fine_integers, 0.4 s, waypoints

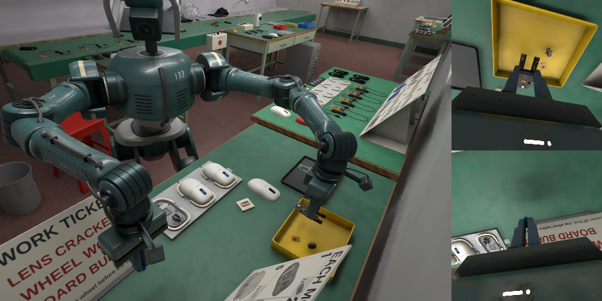R 599 -194 105, -2 -1 -100, 41 -91 0, 6. L 626 251 84, 0 -1 -100, 41 -91 0, 29. Base. Camera 931 -212 601, -71 41 -57, 46 89 7
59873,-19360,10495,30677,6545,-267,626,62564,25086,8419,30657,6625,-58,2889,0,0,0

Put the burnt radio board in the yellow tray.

59872,-19369,10493,30680,6547,-272,598,63614,26761,6339,30693,6635,28,1843,-12,-3,0
